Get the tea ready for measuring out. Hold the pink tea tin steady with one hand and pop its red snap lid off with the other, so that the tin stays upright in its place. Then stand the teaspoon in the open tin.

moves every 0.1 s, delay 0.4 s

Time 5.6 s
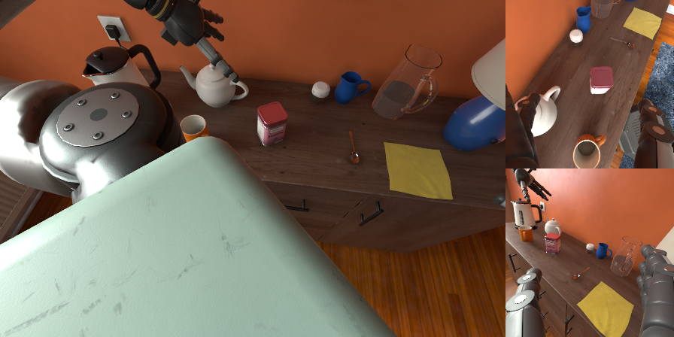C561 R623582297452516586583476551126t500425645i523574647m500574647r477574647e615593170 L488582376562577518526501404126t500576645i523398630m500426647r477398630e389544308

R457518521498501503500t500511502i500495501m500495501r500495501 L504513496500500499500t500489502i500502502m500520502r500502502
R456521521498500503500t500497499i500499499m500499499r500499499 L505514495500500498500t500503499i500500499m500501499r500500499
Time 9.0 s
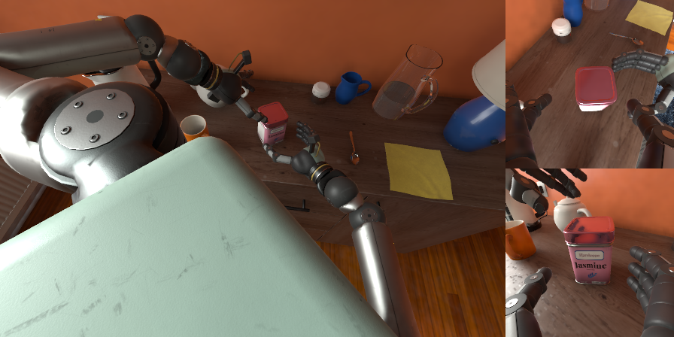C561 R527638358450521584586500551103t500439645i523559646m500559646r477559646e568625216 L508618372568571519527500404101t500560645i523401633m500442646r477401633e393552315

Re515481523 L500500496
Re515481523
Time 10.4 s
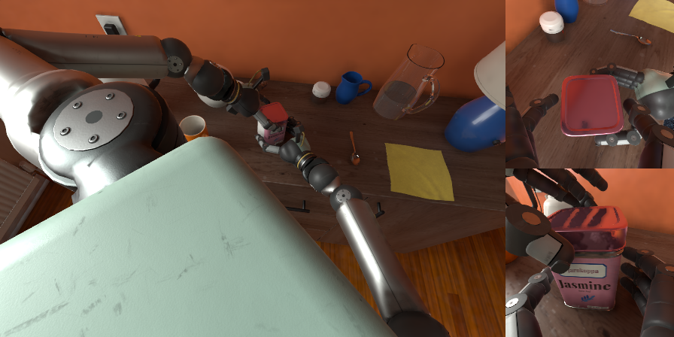C561 R521644369450522584586500551085t500445645i523548646m500548646r477548646e572616228 L518628371568571519527500404086t500555645i523399630m500451647r477399630e400553326

Rt500505500i500499500m500495500r500495500 Lt500496500
Rt500505500m500500501r500495500 Lt500499500
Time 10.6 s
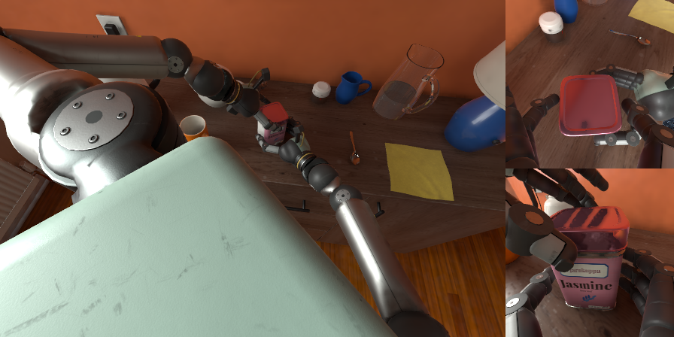C561 R521644369450521584586500551080t500447645i523545646m500545646r477545646e572616229 L518628371568571519527500404082t500552645i523399631m500452647r477399631e400553327

Rt500501500i500499500m500499500r500499500 Lt500489500i500501500m500518499r500501500
Rt500513500i500493500m500493500r500494500 Lt500478498i500503503m500536494r500503503
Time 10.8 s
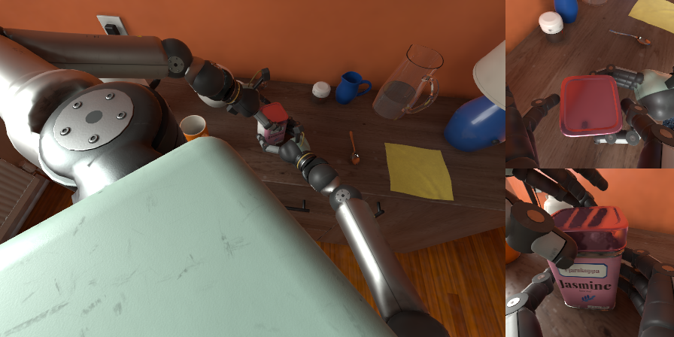C561 R521644370450521584586500551076t500449645i523543646m500543646r477542646e572616230 L518628371568571519527500404081t500551645i523399631m500452647r477399631e400553327

Rt500524497i500487499m500486498r500488499 Lt500469495i500506505m500546488r500506505
R500501497t500532494i500483498m500483498r500483498 L499498498i500506505r500506505
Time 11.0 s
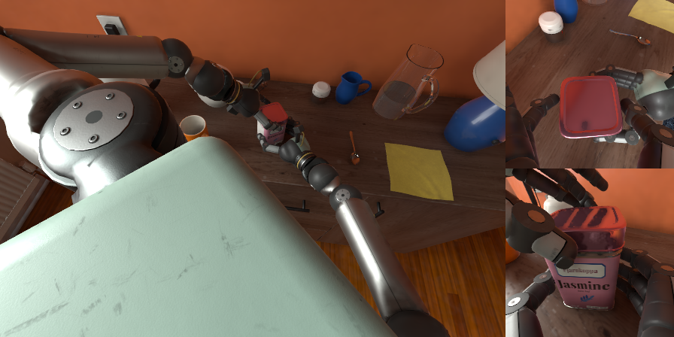C561 R521644370450522584586500551072t500451645i523542646m500541646r477540646e572616229 L518628371568571519527500404081t500550645i523399631m500451647r477399631e400553327

R500502497 L499496497t500467494i500506505m500546487r500506505
Rt500531494i500482498m500482498r500482498 L500494498i500506504r500506504
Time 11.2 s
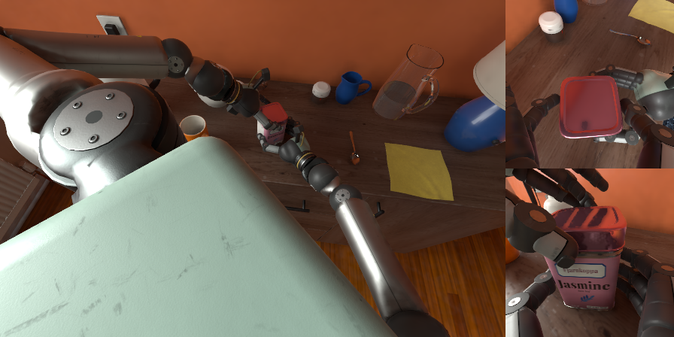C561 R521644370450522584586500551072t500451645i523542646m500542647r477540646e572616229 L518628371568571519527500404077t500549645i523401632m500454647r477401632e400553327

Rm500481497r500482497 L500495498
L500494498i500503502r500503502
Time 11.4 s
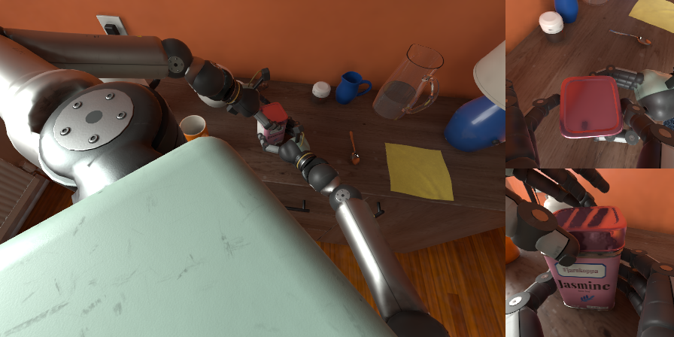C561 R521644369450521584586500551069t500453645i523541646m500540647r477540646e572616229 L518628371568571519527500404075t500548645i523404635m500455647r477404635e400553327

L499491498t500469495i500505503r500505503
L499488498
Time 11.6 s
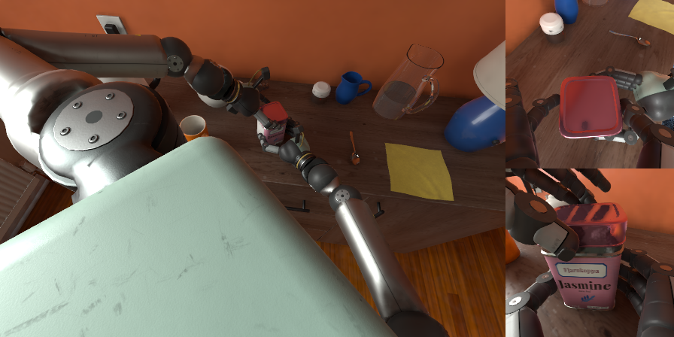C561 R521644369450521584586500551068t500454645i523541646m500540647r477540646e572616229 L518627371568571519527500404075t500547645i523408638m500454647r477408638e400553327

L500486498
L500485498
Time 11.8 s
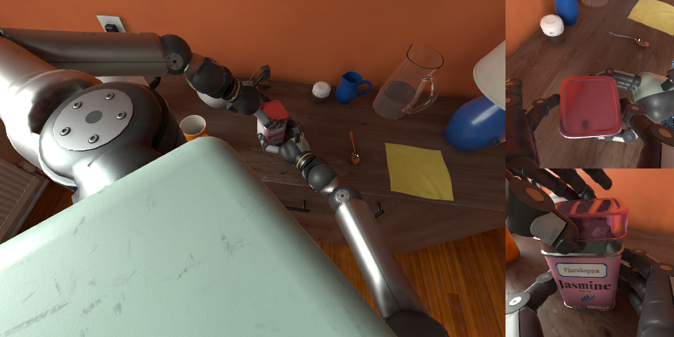C561 R521644370450521584586500551068t500454645i523541647m500540647r477540647e572616230 L518626371568571519527500404075t500547645i523411639m500454647r477411639e400553327

L500485498i500502501r500502501
L500491498
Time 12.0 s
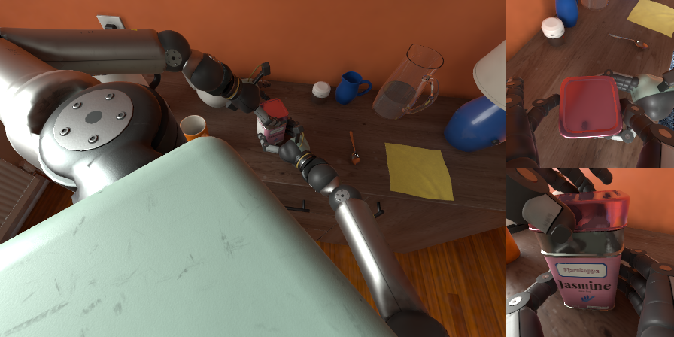C561 R521644370450521584586500551068t500454645i523541647m500540647r477539646e572616229 L518624371568571519527500404075t500547645i523413641m500454647r477413641e400553326

hold
Li500502501r500502501
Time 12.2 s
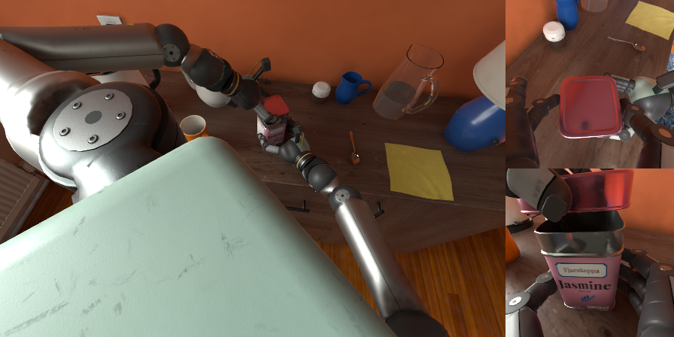C561 R521644370450521584586500551068t500454645i523541647m500540647r477539646e572616229 L518621371568571519527500404075t500547645i523415642m500454647r477415642e399552326

hold
hold
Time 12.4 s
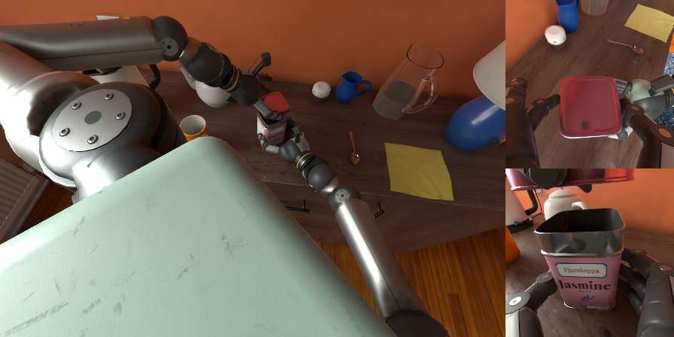C561 R521644370450521584586500551068t500454645i523541647m500540647r477539646e572616230 L518618371568571519527500404075t500547645i523416642m500454647r477416642e399552325

Li500502501r500502501
L499500496
hold
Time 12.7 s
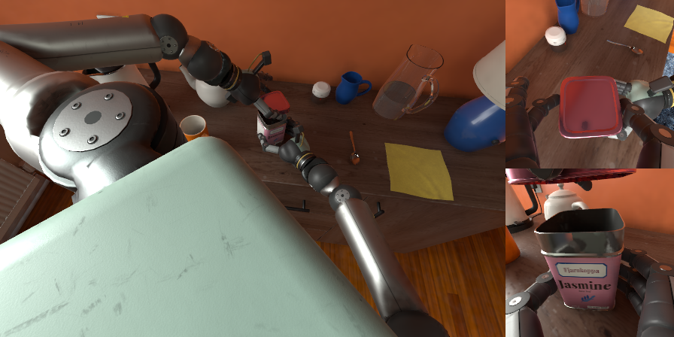C561 R521644370450521584586500551068t500454645i523541647m500540647r477539646e572616230 L518617371568571519527500404075t500547645i523417643m500454647r477417643e399552325

hold
L500501498
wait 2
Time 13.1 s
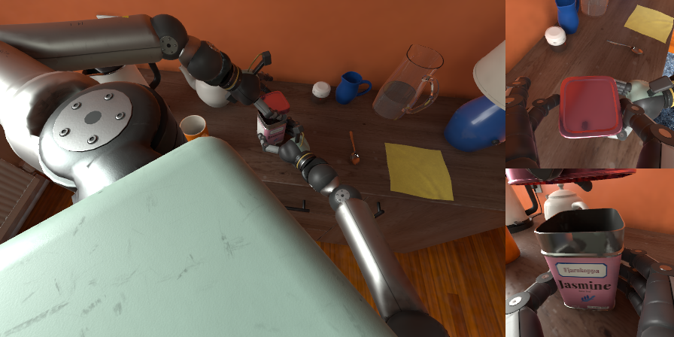C561 R521644370450521584586500551068t500454645i523541647m500540647r477539646e572616230 L518617371568571519527500404075t500547645i523418644m500454647r477418644e399552325

Rt500516498i500491499m500491499r500491499 L501492499
Rt500501500i500500501m500500501r500500501 L503484501500501500500e513505517
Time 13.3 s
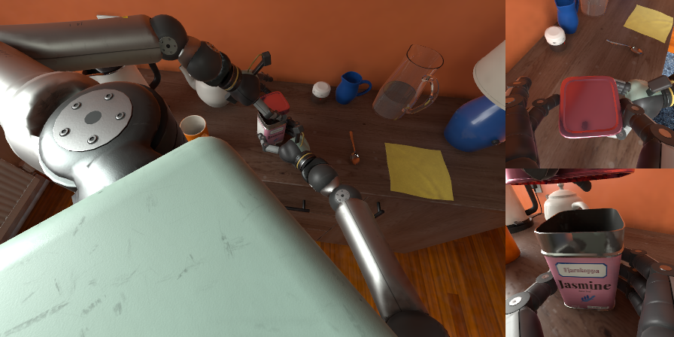C561 R521644370450521584586500551068t500454645i523541647m500540647r477539646e572616230 L518617371568571519527500404075t500547645i523419644m500454647r477419644e399552325

Rt500499500i500501500m500501500r500501500 L506480504500503501500e515516520
L507479506501503501500e520524523
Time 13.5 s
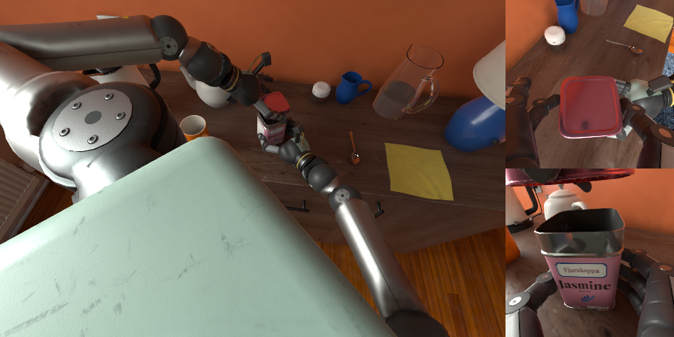C561 R521644370450521584586500551068t500454645i523541647m500540647r477539646e572616230 L518618371568571519527500404075t500548645i523419644m500454647r477419644e399552325

R500501498t500499500i500501499m500501499r500501499 L511479509501504501500e523515528
Ri500501500m500501500r500501500 L516478514501506501500e528494536
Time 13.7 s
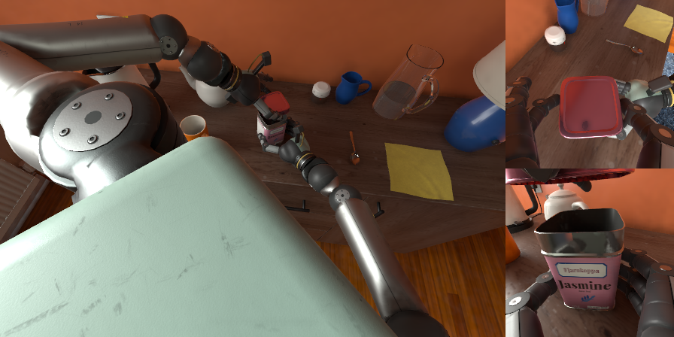C561 R521644370450521584586500551068t500454645i523541647m500540647r477539647e572616230 L518616371568571519527500404075t500548645i523419644m500455647r477419644e399552325

Rt500496500i500505500m500505500r500505500 L521487519500507502500e531480540
Rt500492500i500509500m500509500r500510500 L526500523501508503500e536474542
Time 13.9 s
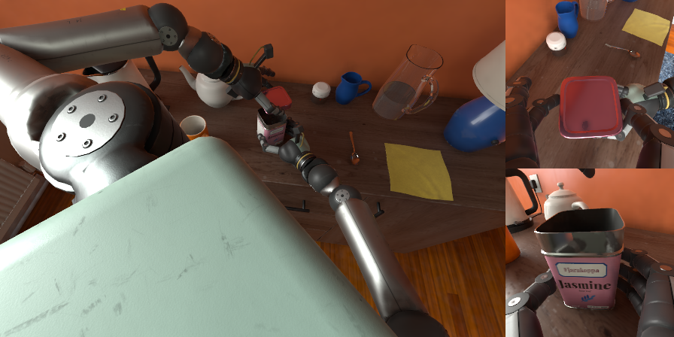C561 R521644370450521584586500551071t500452645i523542647m500542647r477541647e572616230 L520612372568571518525501403075t500548645i523419644m500455647r477419644e400556326

R502498495t500489500i500511500m500512500r500512500 L526514524502508503500e539474540
R505496489t500488500i500512500m500512500r500513500 L523525521502507502500e538480534
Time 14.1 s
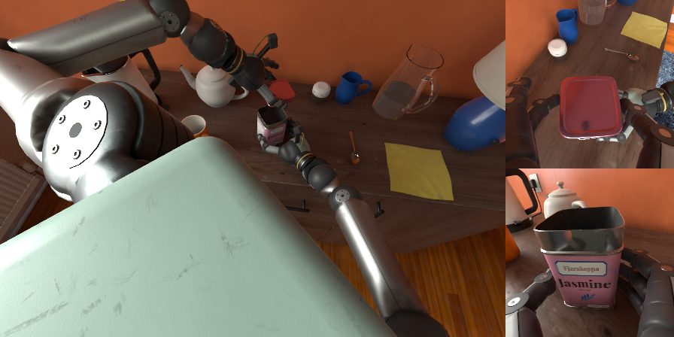C561 R521644370450522584586500551073t500452645i523543647m500542647r477542647e572616230 L522607375568571517522502403075t500548645i523419644m500455647r477419644e403561329

R508492481t500489500i500510500m500511500r500511500 L519530518502506501500
R512490474t500494500i500507500 L516533515502505501500
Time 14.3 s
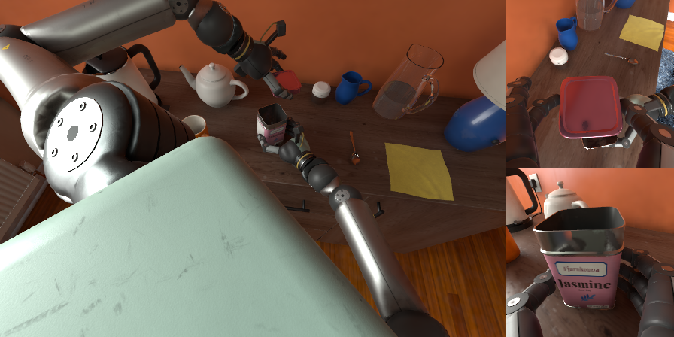C561 R521644369450522584586500551075t500451645i523544647m500543647r477543647e572616229 L526604379568572514517503401075t500548645i523419644m500455647r477419644e408558336

R516487467501500500500t500498500 L513535511501505501500
R519487461e518498485 L511535509501505501500
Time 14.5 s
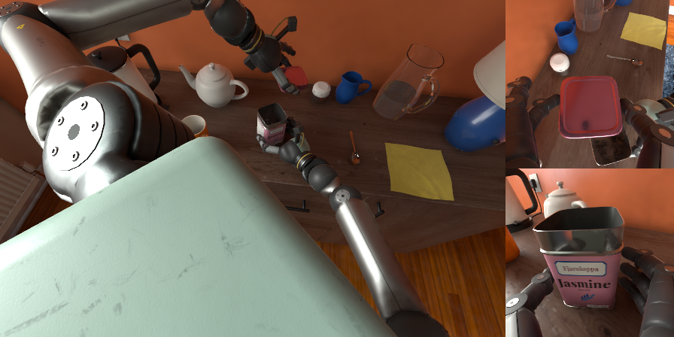C561 R521644369450522584586500551087t500445645i523551647m500550647r477550647e572616228 L532607385566574510511504401075t500548645i523419644m500455647r477419644e414554342

R520487456498500499500e522495483 L508534507501504501500
R521487454494500497500e525492484 L507533506501503501500
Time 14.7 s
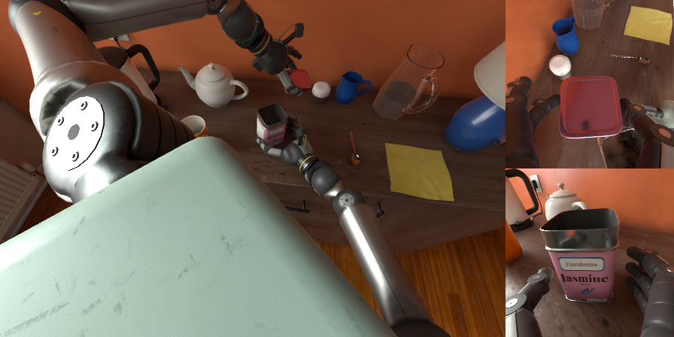C561 R523643365450522584586500551100t500439645i523557647m500557647r477557647e574617224 L536614389566575508506505400075t500548645i523419644m500455647r477419644e419551346

R520489454491500495500e526489488 L505531504501502500500
R519491453490499493500 L503528503501502500500e533507515
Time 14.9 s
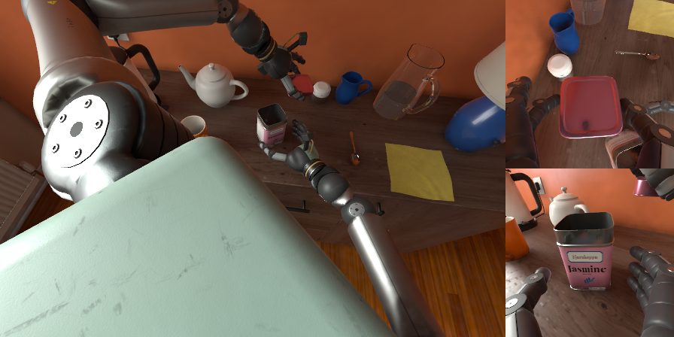C561 R526640358450522584586500551106t500437645i523560647m500560647r477560647e578619217 L539621392566575505501506400075t500548645i523419644m500455647r477419644e424549350

R519491453489499493500 L502525502501502501500
R518492453488500493500 L501524500500502501500
